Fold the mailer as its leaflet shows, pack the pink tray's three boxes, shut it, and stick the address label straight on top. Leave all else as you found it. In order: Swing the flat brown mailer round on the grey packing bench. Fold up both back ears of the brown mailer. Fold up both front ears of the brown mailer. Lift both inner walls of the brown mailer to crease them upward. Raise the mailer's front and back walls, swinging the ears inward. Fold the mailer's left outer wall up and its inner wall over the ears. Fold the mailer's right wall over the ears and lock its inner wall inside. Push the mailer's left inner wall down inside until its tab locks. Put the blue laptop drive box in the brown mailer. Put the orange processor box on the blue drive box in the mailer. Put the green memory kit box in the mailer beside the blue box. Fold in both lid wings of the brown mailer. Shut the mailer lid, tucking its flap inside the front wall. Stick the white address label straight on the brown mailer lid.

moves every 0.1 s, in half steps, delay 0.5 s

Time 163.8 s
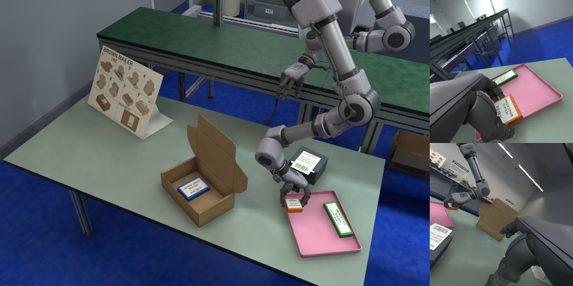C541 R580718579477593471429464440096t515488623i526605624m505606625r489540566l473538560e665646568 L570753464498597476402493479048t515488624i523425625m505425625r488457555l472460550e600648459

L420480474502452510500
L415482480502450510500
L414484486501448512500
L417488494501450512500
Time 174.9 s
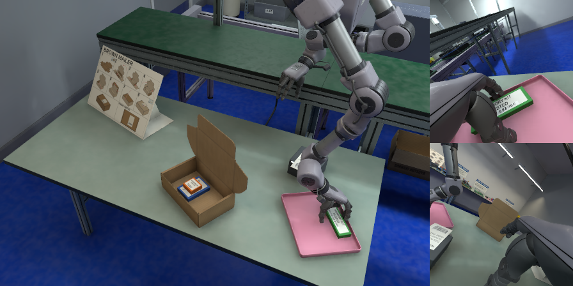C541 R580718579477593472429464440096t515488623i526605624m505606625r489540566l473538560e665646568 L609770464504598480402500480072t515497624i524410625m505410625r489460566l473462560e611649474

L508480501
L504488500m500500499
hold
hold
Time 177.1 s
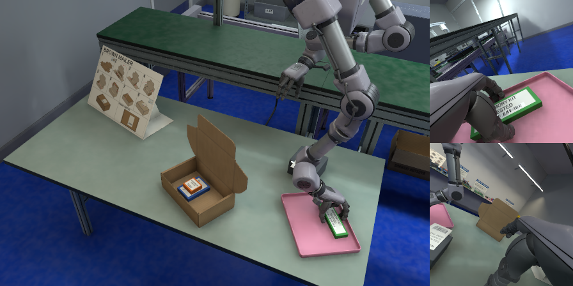C541 R580718578477593472429464440096t515488623i526605624m505606625r489540566l473538560e665646568 L611773467512598481403507478055t515488624i524418625m505418625r489460566l473462560e607653477

Lt500501500i500500499m500504500
Lt500498500i500502500m500501500
Lt501492499i500504499m500502499r500500498l500500498
Lt501486498i499507499m500504499r500500497
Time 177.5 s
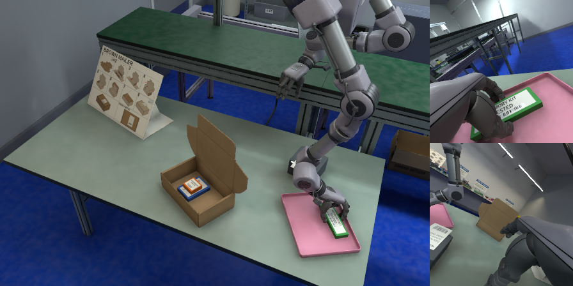C541 R580718578477593472429464440096t515488623i526605624m505606625r489540566l473538560e665646568 L611773467512598481403508478045t515483624i523424625m505422625r489460566l473462560e607653477

Lt501486498i499508499m500505499l500500497
Lt501486498m500506499r500500497
Lt501486498i499508499r500500497l500500498
Ll500500498
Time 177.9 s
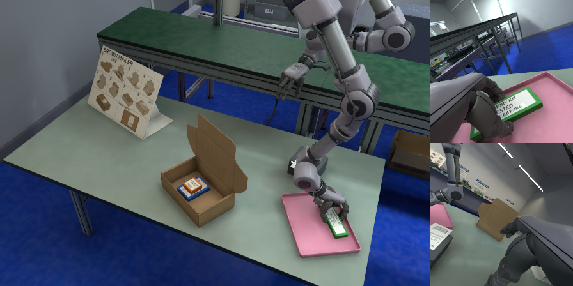C541 R580718578477593472429464440096t515488623i526605624m505606625r489540566l473538560e665646568 L611773467511598481403507479044t515483624i523424625m505424625r489460566l473462560e607653477

Lr500500497l500500498
hold
Lr500499497l500499498
hold
hold
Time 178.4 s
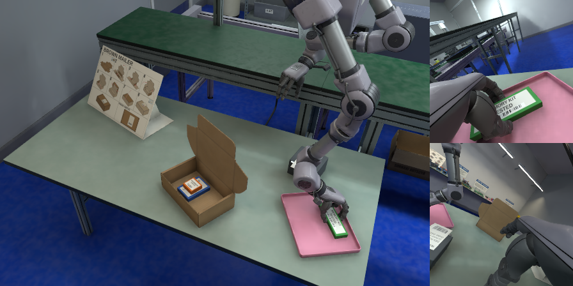C541 R580718578477593472429464440096t515488623i526605624m505606625r489540566l473538560e665646568 L611773467510598481403506479042t515482624i523425625m505425625r489460562l473462556e607653477

L499488502r500499498l500499498
L499472502
L501454498
L497446497
L487450490498494504500
L471460481498486505500
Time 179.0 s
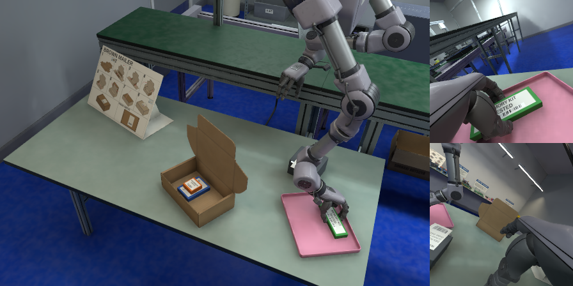C541 R580718579477593472429464440096t515488623i526605624m505606625r489540566l473538560e665646568 L611773467510598481402506479042t515481624i523425625m505424625r488459558l473461553e608653477

L446468468496476509500
L423472455494468513500
L411476448494460515500
L407480448495456515500
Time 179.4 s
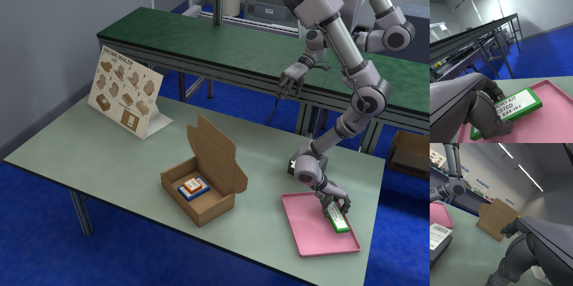C541 R580718579477593471429464440096t515488623i526605624m505606625r489540566l473538560e665646568 L611764467511598481403506479042t515481624i523425625m505424625r488458556l472460552e613647473

L410482452496458514500
L413482460495458511500
L417484470498458510500
L415484474499458508500
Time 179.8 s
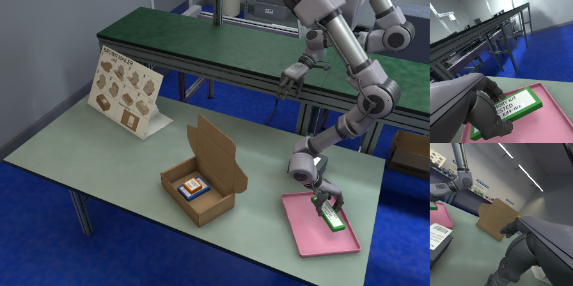C541 R580718579477593471429464440096t515488623i526605624m505606625r489540566l473538560e665646568 L597756459507597479409497459042t515481624i523425625m505424625r488458556l472460552e608639455

L410486480501456507500
L407488488501456507500
L408488495501456507500
L413490499501456507500
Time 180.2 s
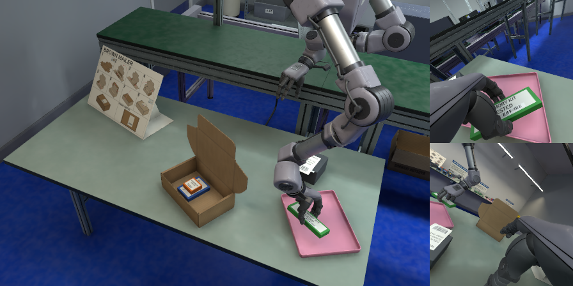C541 R580718579476593471429464440096t515488623i526605624m505606625r489540566l473538560e665646568 L578752450505597477427487433042t515481624i523425625m505424625r488458556l472460552e592632438

L414492502502458505500
L414494506504460506500
L415494509505462504500
L414496512505462502500
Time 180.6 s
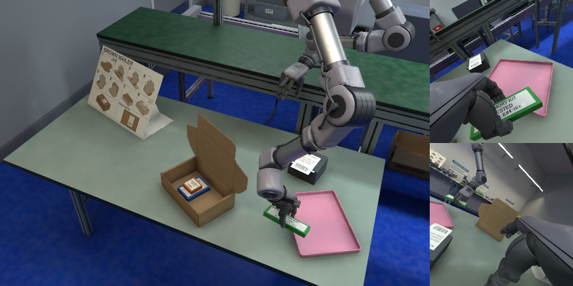C541 R580718578476593471429464440096t515488623i526605624m505606625r489540566l473538560e665646568 L558749446507597479454484413042t515481624i523425625m505424625r488458556l472460552e576626430

L411496518507462503500
L411496524508460501500
L415498528509462500500
L419498534511464500500
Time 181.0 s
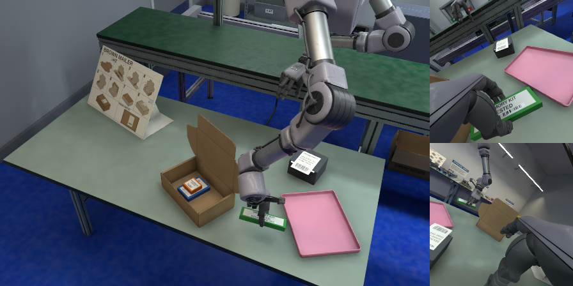C541 R580718579476593472429464440096t515488623i526605624m505606625r489540566l473538560e665646568 L539747447509598483485485402042t515481624i523425625m505424625r488458556l472460552e564625428

L426498544511464500500
L434500552512466499500
L432504564513466499500
L428506573513464499500
